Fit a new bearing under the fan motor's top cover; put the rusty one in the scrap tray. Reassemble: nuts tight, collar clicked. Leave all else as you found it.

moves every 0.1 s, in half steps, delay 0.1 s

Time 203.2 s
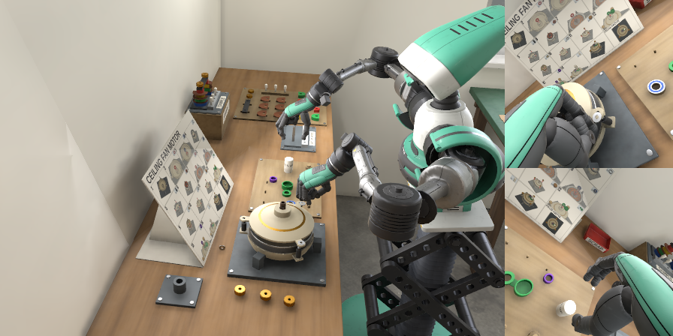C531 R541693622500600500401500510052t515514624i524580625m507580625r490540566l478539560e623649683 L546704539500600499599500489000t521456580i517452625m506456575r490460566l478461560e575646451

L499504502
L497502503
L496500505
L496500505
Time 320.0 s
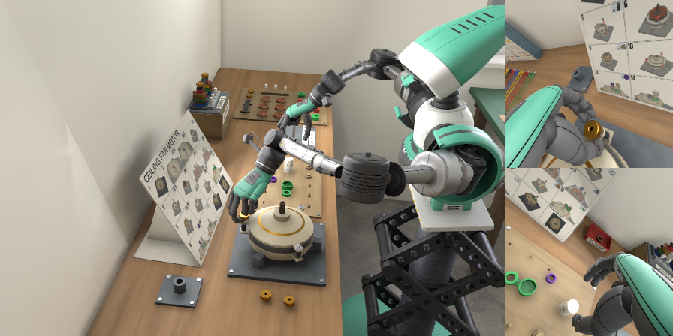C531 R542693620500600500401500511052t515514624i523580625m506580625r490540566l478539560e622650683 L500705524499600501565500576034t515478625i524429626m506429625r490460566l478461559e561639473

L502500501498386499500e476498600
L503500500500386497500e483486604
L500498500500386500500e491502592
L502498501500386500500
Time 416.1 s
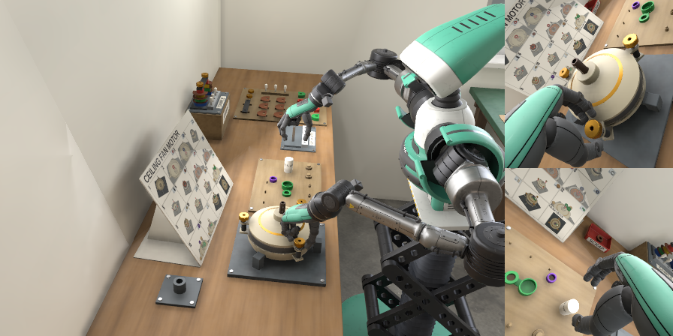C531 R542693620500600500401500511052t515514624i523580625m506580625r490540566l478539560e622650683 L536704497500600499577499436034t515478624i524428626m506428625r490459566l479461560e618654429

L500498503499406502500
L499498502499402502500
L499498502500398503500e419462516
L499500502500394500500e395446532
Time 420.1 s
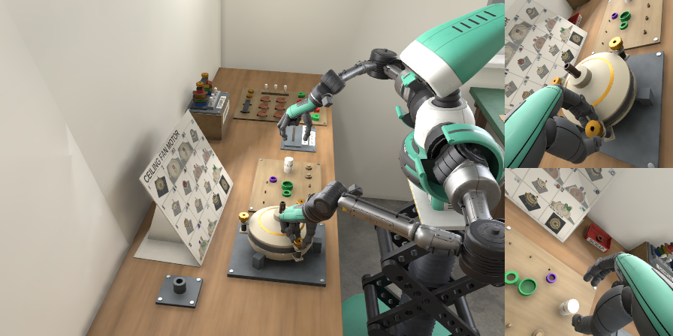C531 R542693620500600500401500511052t515514624i523580625m506580625r490540566l478539560e622650683 L536705497500600499549499413018t515471624i525437626m506438625r490458556l479459551e616652430

L500502500498614499500
L500502500498618499500e398462540
L500500500500618497500
L500500500500618497500e403470560
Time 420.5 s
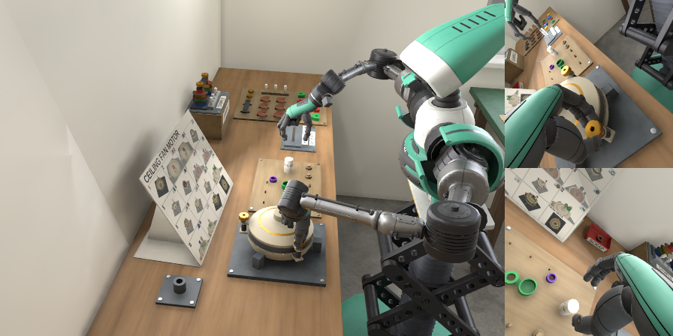C531 R542693620500600500401500511052t515514624i523580625m506580625r490540566l478539560e622650683 L536705498499600500468499405018t515471624i525437626m506438625r490458556l478458551e598645435

L502502501498618499500
L502500501500618500500
L500500500498618499500e439478561
L500500500497618500500e447474560
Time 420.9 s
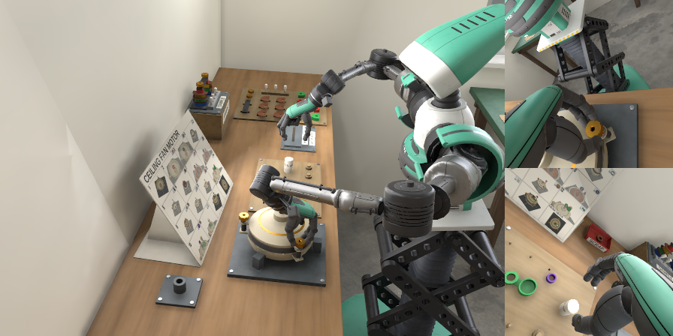C531 R542693620500600500401500511052t515514624i523580625m506580625r490540566l478539560e622651683 L536705498500600501407500464018t516471624i525437626m506438624r490458556l478458551e580641447

L500500500497618500500
L500500500497618500500e475480536
L498500499497610500500
L498500499497570500500
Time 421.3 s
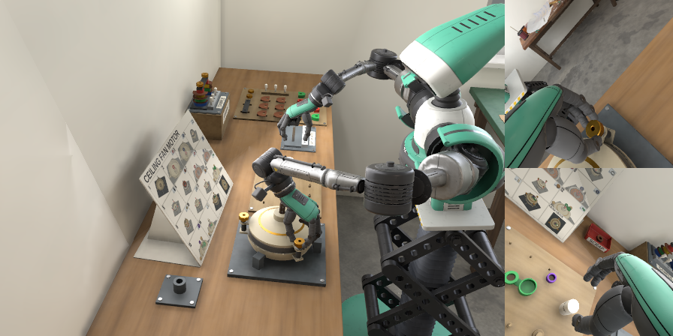C531 R542693620500600500401500511052t515514624i523580625m506580625r490540566l478539560e622650683 L536705498500600501412500548018t516471624i525437626m506438625r490458556l478458551e572636457

L497500500499526502500
hold
hold
L500500500500500500500
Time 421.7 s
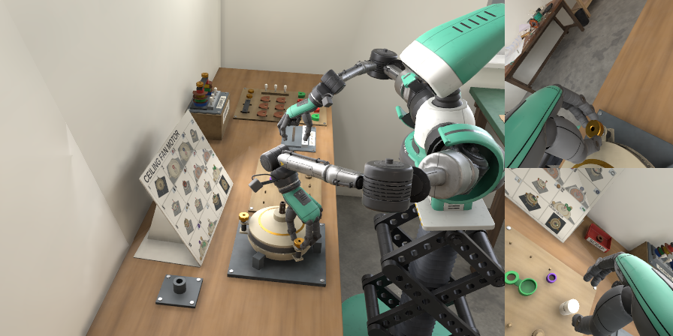C531 R542693620500600500401500511052t515514624i523580625m506580625r490540566l478539560e622650683 L536705498500600501424500565018t515471624i525437626m506438625r490458556l478458551e571635458

hold
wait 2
L499500502499490502500t500489497i498508498m500503499
L497500500499478502500t500498500i500501500m500501500
L497500500500464503500t500501500i500499500m500499500
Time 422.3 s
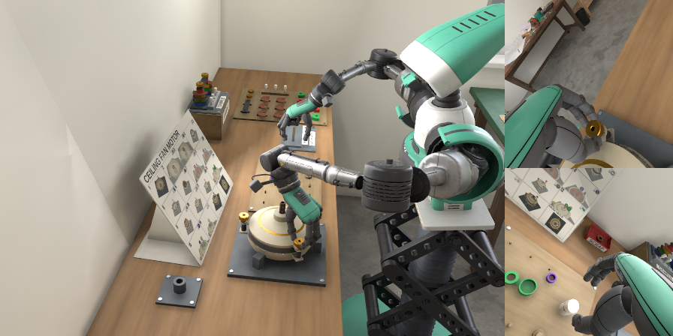C531 R542693620500600500401500511052t515514624i523580625m506580625r490540566l478539560e622650683 L536705498500600500422500563019t515471624i525437626m506438625r490458556l478458551e571636458

L499500502502448501500t501502500i500499500
L498500499502422501500t501502500i500498500m500499500e511506483
L500500497500400500500t501502500i500498500m500498500
L500500497500390500500t500505500i499493499m500494499r500501502l500501502
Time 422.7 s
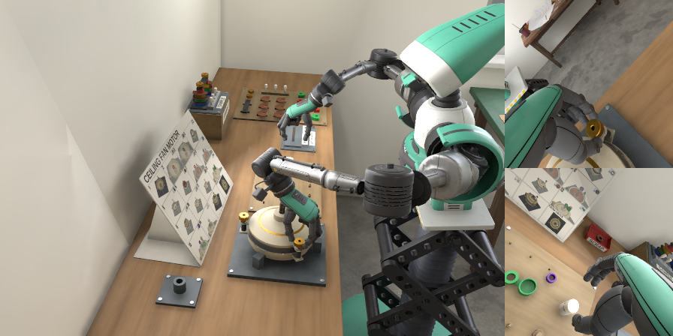C531 R542693620500600500401500511052t515514624i523580625m506580625r490540566l478539560e622650683 L536705498500600500404499527024t515474624i525434626m506435625r490458556l478458551e572637456

L501502498502388501500t500504500i499494499m500494499r500501504l501503503e545510449
L501500498500388503500i499496500r500503505l501502505
L503498500500388503500m500499501r500501506l500501503
L504498498502390501500i500501500l500500502
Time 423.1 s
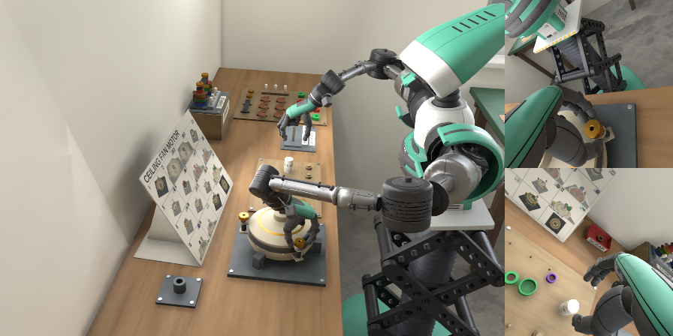C531 R542693620500600500401500511052t515514624i523580625m506580625r490540566l478539560e622650683 L536705498499600499415499447034t515477624i524428625m506429625r490459560l479461554e581640447

L504500498502390501500r500499503l500500502e587520440
L501500498500388503500r500500502
L502500501500388503500r500500502l501500502
L502500501500390503500
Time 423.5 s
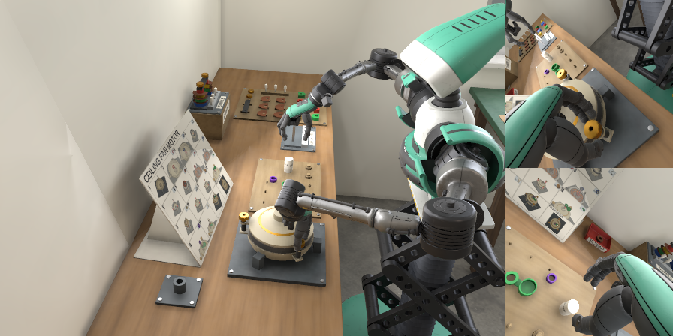C531 R542693620500600500401500511052t515514624i523580625m506580625r490540566l478539560e622650683 L536705497500600499482499402034t515478624i524429625m506429626r490460565l478461557e599645435

L502498501500394503500l500500502
L503498503500400503500l500500501
L503498503500404503500
L500496503500406503500e530518499
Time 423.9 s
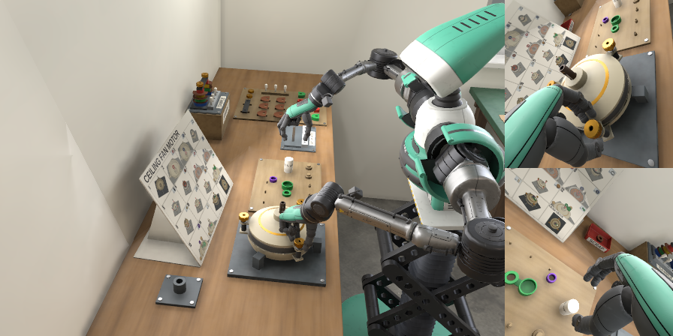C531 R542693620500600500401500511052t515514624i523580625m506580625r490540566l478539560e622650683 L536705497501600499557499418034t515478624i524429625m506429626r490460566l478461559e616652429

L500498503500406503500
L499498502500404503500
L499500502502402501500
L499498502500400500500
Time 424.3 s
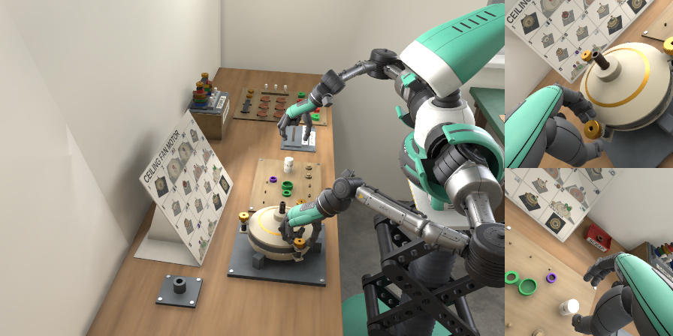C531 R542693620500600500401500511052t515514624i523580625m506580625r490540566l478539560e622650683 L537705498501600500597499474034t515478624i524429625m506429626r490460566l478461559e618654429

L499500502500394500500
L499500502499390502500e377442551
L497500500497388500500
L498498499498386499500e387452575
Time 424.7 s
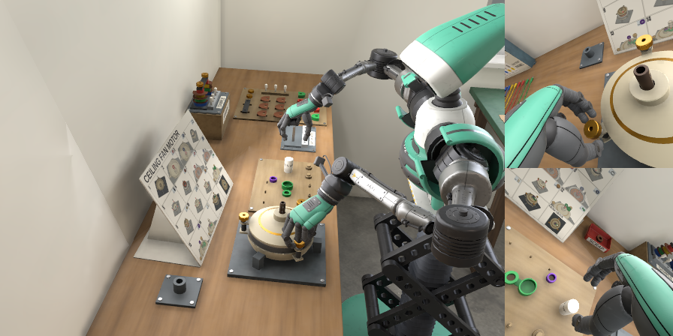C531 R542693620500600500401500511052t515514624i523580625m506580625r490540566l478539560e622650683 L536705498500600502587499549034t515478624i524429625m506429626r490460566l478461559e598645435

L500500500498386499500
L500500500498388499500e422482571
L502502501498388496500e439478564
Re500498500 L503498500498394496500e458468556
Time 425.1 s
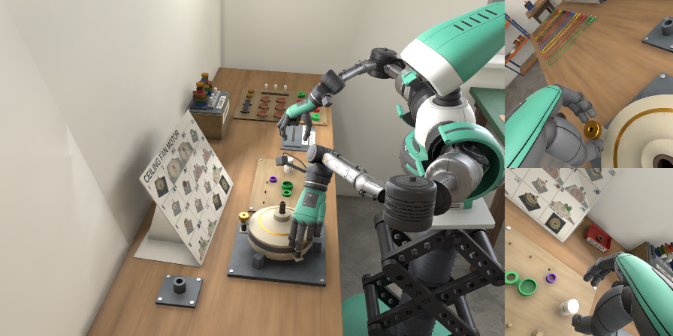C531 R542693620500600500401500511052t515514624i523580625m506580625r490540566l478539560e622650683 L536705498499600501522499598034t515478624i524429625m506429626r490460566l478461559e578638449

L502496501498430499500
L503498500498472499500
hold
hold
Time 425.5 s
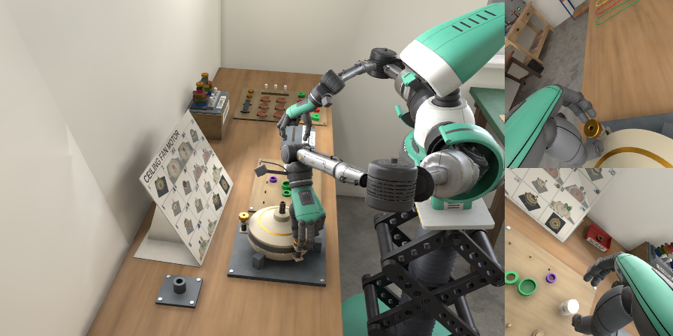C531 R542693621500600500401500511052t515514624i523580625m506580625r490540566l478539560e622649683 L536705498500600500470500595034t515478624i524429625m506429626r490460566l478461559e573634457

hold
hold
L502500501
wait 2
L500500500
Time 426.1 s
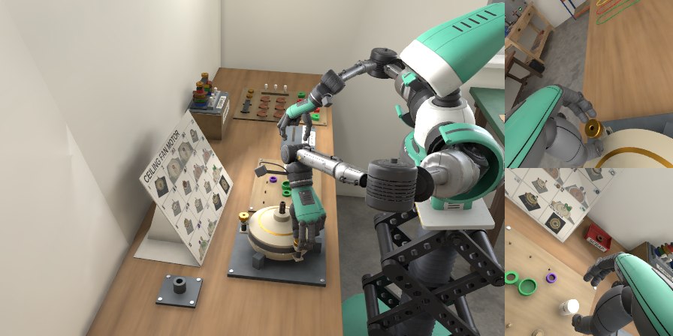C531 R542693620500600500401500511052t515514624i523580625m506580625r490540566l478539560e622649683 L536705498500600500470500595034t515478624i524429625m506429626r490460566l478461559e573634457

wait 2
Lt500495500i500505500m500506500
L500500500502502501500
Li500505500m500506500
L500498500500502500500t500496500i500505500m500506500
L500498500500506500500t500496500i500505500m500501499
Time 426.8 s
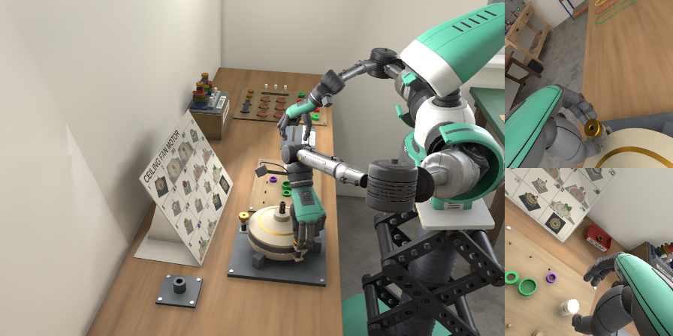C531 R542693620500600500401500511052t515514624i523580625m506580625r490540566l478539560e622649683 L536705498500600501471499596024t515473624i524434625m506434626r490460566l478461559e573634456

L500500500500516500500t500499500i500501500m500500499
L501500498500552500500t500494499i499504499m500505498e517492483
Re500504500 L503500500500592500500t501487496i498507497m500509497r500500497l501500497
L503498500500612500500t501482494i498510496m500510496
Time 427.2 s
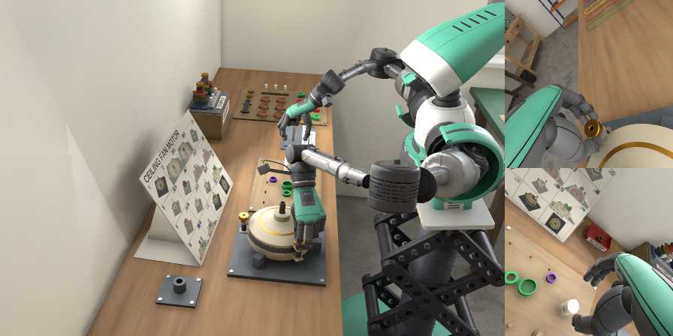C531 R542693620500600500401500511052t515514624i523580625m506580625r490540566l478539560e622649683 L536705498500600501489499599022t515472624i524435626m506436625r490460566l478461559e574634455

L501498498498616499500i499510497r500500497e568514434
L500498500498618499500r500500497l501500498
L502498501500618500500m499508497l501499498e608568418
L501498498500614500500r500500497l500500498
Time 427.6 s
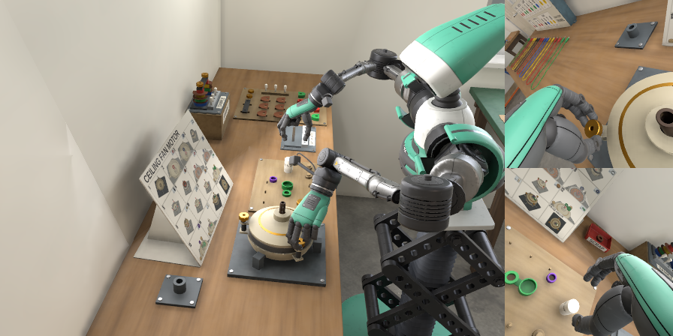C531 R542694620500600500401500511052t515514624i523580625m506580625r490540566l478539560e622651683 L536705498501600500568499573019t516471624i524436625m506437625r490460562l479461556e589637442

L501498498500612500500r500500497l500500498
L500498500500606500500
L500500500501602498500i498510497r500499497l500499498
L500500500501598498500
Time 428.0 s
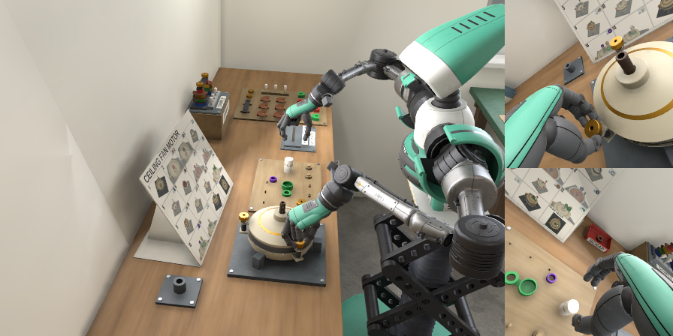C531 R542693620500600500401500511052t515514624i523580625m506580625r490540566l478539560e622651683 L536705497501600499600499499019t516470624i524436625m505437625r490460559l479461553e613652430

L500500500501596498500
L500500500501594498500r500499499l500499499
L500500500501596498500
L500500500500598500500
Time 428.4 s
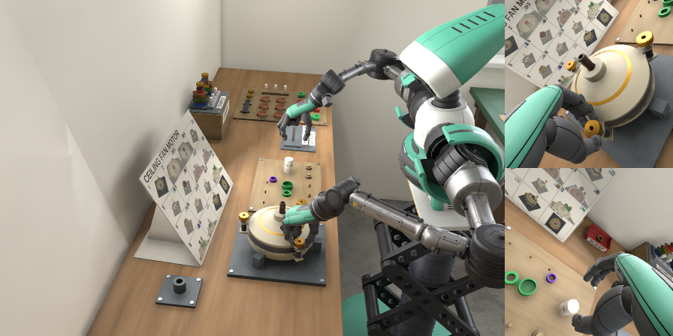C531 R542693620500600500401500511052t515514624i523580625m506580625r490540566l478539560e622651683 L536705497501600499575499434019t515471624i524436625m505437625r490459557l478459552e619654429

L500500500500604500500t500484495r499499499
L499500502500610497500
L499500502500616497500
L499500502501618498500e402464545
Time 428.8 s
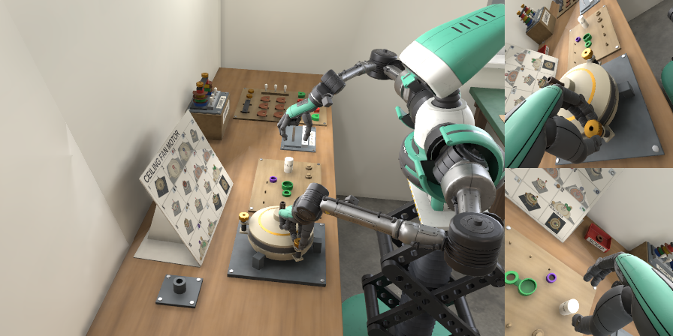C531 R542693620500600500401500511052t515514624i523580625m506580625r490540566l478539560e622651683 L536705497500600499509499400019t516471624i524436625m505438625r490458556l478459551e605648432

L499500502501618498500m501507498r500499500
L500500503498618499500e409474562
L500500503498618499500
L500500503498618499500e430480564
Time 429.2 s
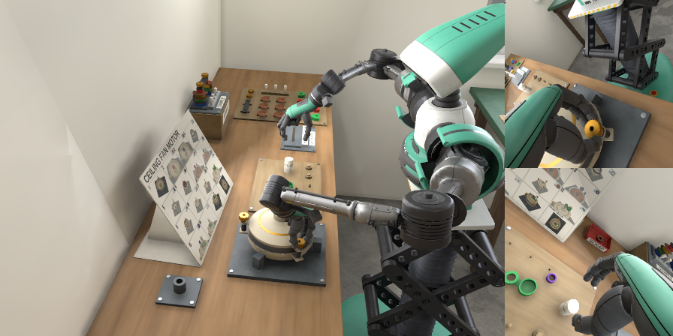C531 R542693620500600500401500511052t515514624i523580625m506580625r490540566l478539560e622650683 L536705498499600500429500429019t516471624i524436625m506438625r490457556l478459551e585642443

L500500503498618499500e444476560
L502498501497618500500
L500498500497618500500e469484540
L500500500497618500500
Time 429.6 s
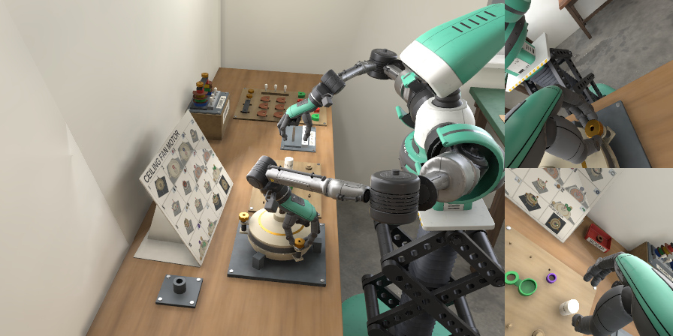C531 R542693620500600500401500511052t515514624i523580625m506580625r490540566l478539560e622650683 L536705498500600501400500508019t516471624i524436625m507438625r490457556l478459551e573639455

L500498500497588500500e491486516
L499498502499542502500
hold
hold
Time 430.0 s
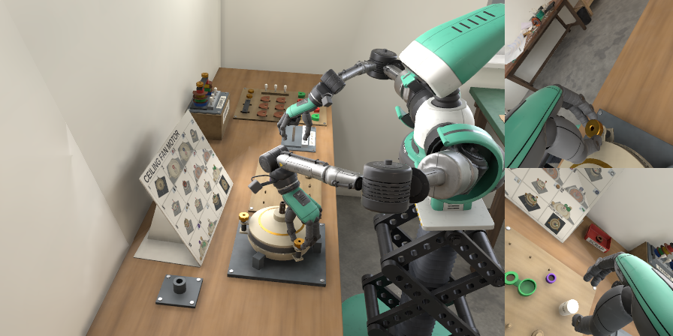C531 R542693620500600500401500511052t515514624i523580625m506580625r490540566l478539560e622650683 L536705498501600501423500564019t516471624i524436625m507437626r490457556l478459551e571636458

L497498500499498502500t499484495
L499498502499490502500t499493498i499505499m500503499
L500498500499480502500t501500500i500501500m500501500
L500498500500464503500t501501500i500499500m500499500
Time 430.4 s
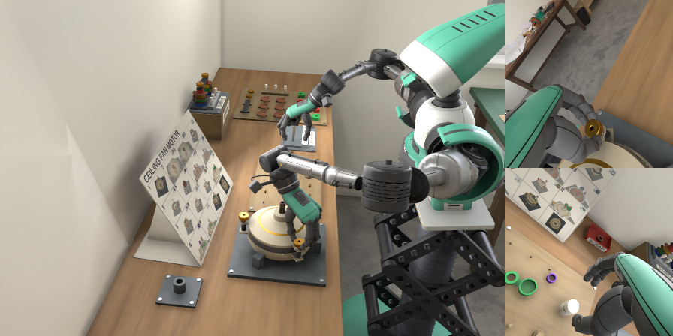C531 R542693620500600500401500511052t515514624i523580625m506580625r490540566l478539560e622650683 L536705498501600500422500562019t515471624i524436625m507437626r490457556l478459551e571636458

L500500500500446503500t501502500i500498500m500499500e504506493
L498500499499422502500i500498500m500498500
L498500496500400500500t501503500i500497500m500497500e520508473
L500500497502390501500t500505500i500495500m500493499r500500503l500501503
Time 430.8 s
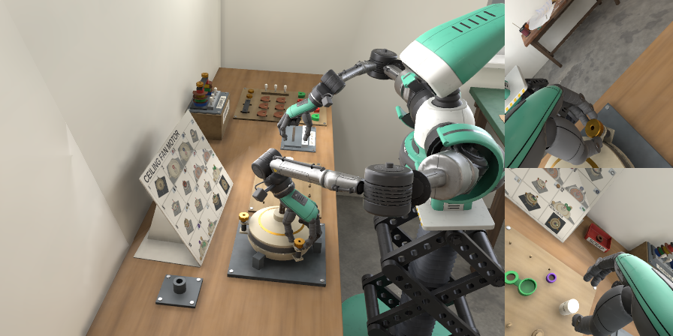C531 R542693621500600500401500511052t515514624i523580625m506580625r490540566l478539560e622650683 L536705498500600500404500527024t516473624i524433626m507434626r490457556l478459551e572638457

L501500498500388503500t499504500m499494499r500502506
L503500497500388503500m499497499r500501503l501503504e556514443
L503500497502388501500i499500500r500503504l501501505
L503500500502388501500r500501505
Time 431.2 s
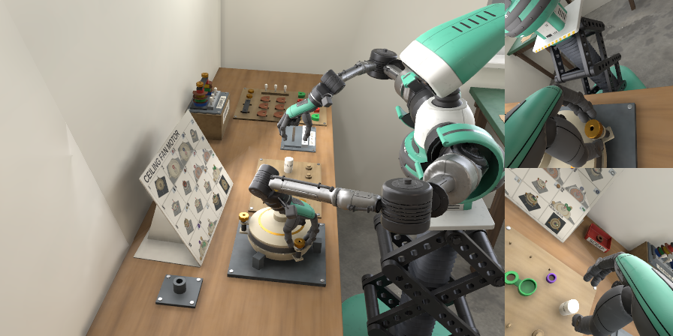C531 R542693620500600500401500511052t515514624i523580625m506580625r490540566l478539560e622650683 L536705498499600499415499447034t516478624i524428626m506428625r490458561l478460555e581640447

L503500500500390503500
L503500500500390503500r500500502l500500502
L503500500500388503500r500500501
L502498501500390503500
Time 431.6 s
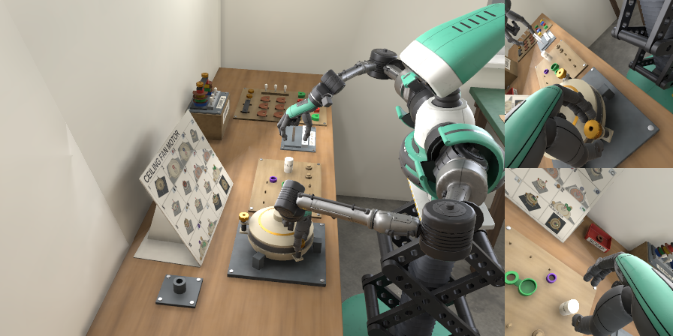C531 R542693620500600500401500511052t515514624i523580625m506580625r490540566l478539560e622650683 L536705497500600499482499402034t515478624i523429626m506428625r490460565l479461559e599646435

L502498501500394503500
L502498501500398503500
L502500501500402503500e552524494
L500498503500406503500
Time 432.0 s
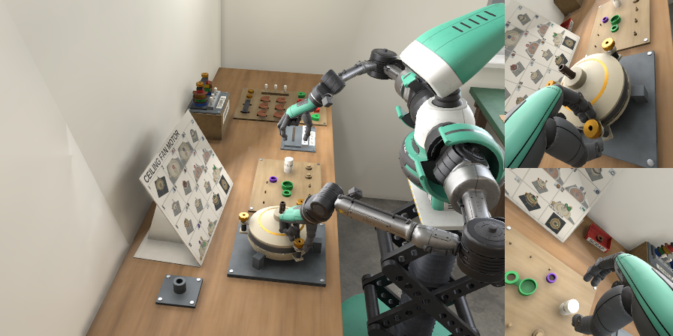C531 R542693620500600500401500511052t515514624i523580625m506580625r490540566l478539560e622650683 L536705497501600499557498418034t515478624i523429626m506428625r490460566l478461560e616652429

L499498504500408503500
L500498503500406503500
L499498502500402503500
L499498502500398500500
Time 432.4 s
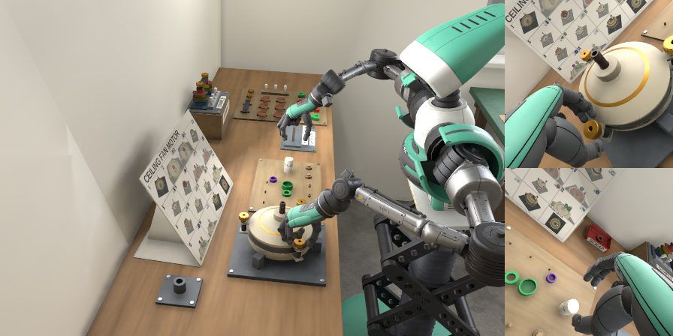C531 R542693620500600500401500511052t515514624i523580625m506580625r490540566l478539560e622650683 L536705498501600500597499474034t515478624i523429626m506428625r490460566l478461560e618653429

Re498500499 L499500502500394500500e394450533
L499500502499390502500
L498498499497388500500e377444566
L500502500498386499500
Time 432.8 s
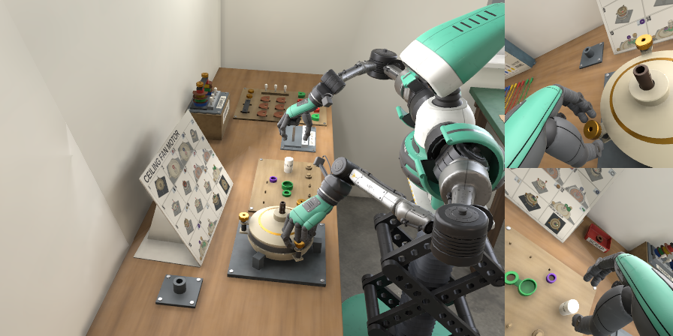C531 R542693620500600500401500511052t515514624i523580625m506580625r490540566l478539560e622650683 L536705498500600501587500549034t515478624i523429626m506428625r490460566l478461560e598644435

L498498499498386499500e405470572
L500500500498388499500
L502500501498388499500e440478562
Re500500500 L503500500500392497500e458464556
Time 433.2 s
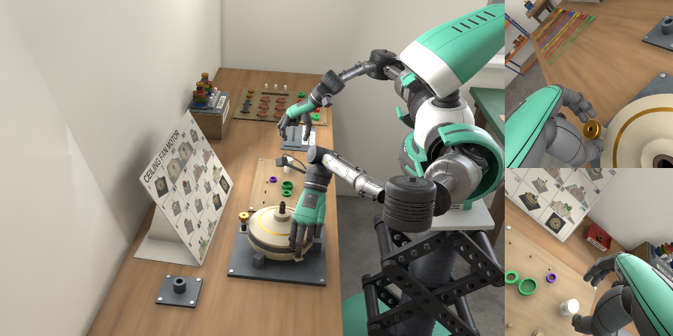C531 R542694620500600500401500511052t515514624i523580625m506580625r490540566l478539560e622651683 L536705498499600501522499598034t515478624i523429626m506428625r490460566l478461560e578639449

L503496500500430497500
L503496500500472497500
hold
hold
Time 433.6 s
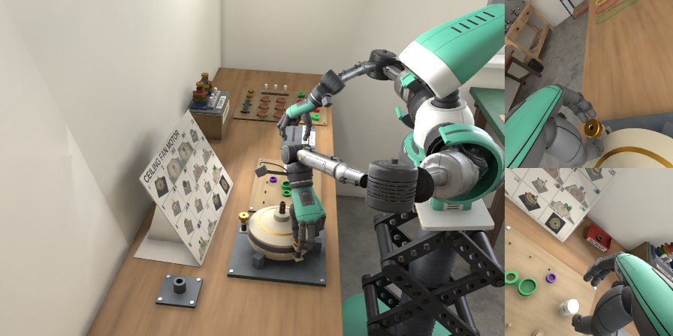C531 R542693621500600500401500511052t515514624i523580625m506580625r490540566l478539560e622651683 L536705498500600501469499595034t515478624i523429626m506428625r490460566l478461560e573634456

L500500500
hold
Lt500496500i500506499m500504500
L502500501500502500500
Li500505500m500504501
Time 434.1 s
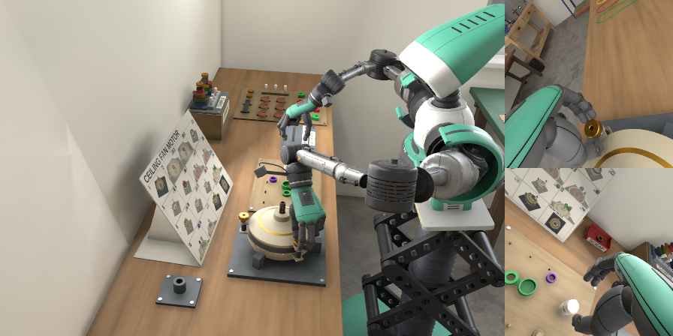C531 R542693620500600500401500511052t515514624i523580625m506580625r490540566l478539560e622651683 L536705498500600501469499595029t515476624i523432625m506430625r490460566l478461560e573634457

L500500500500504500500t500497500i500501500m500504500
L500498500500504500500t500497500i500499500m500505500
L500498500500506500500m500505500
L500500500500528500500t499497500m501500500
